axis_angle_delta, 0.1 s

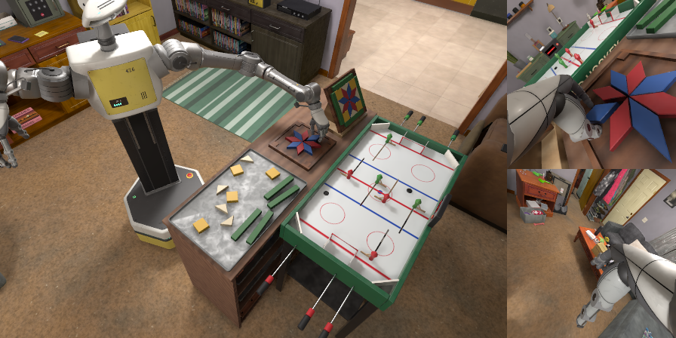R 376 -367 437, 0 0 -100, 91 -42 0, 104, tips 9 -10 133, 25 112 135, 7 113 135, -11 113 131. L 450 788 31, 1 0 -100, -100 -6 -1, 26, tips 14 -21 134, 16 -80 136, 7 -47 80, -10 -43 71. Base. Camera 1293 -21 1129, -56 30 -77, 46 89 0

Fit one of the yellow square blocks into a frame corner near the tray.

right position: 0.0 0.0 0.0; rotation: 0.97 0.24 -0.05 0.1
left position: 0.1 0.7 0.0; rotation: -0.10 -0.12 -0.99 3.0; gripper: 2.6; thumb: 0.0 0.0 0.0; index: 0.0 0.0 0.0; middle: 0.0 0.0 0.0; ring: 0.0 0.0 0.0
base: 0.0 0.0 0.0
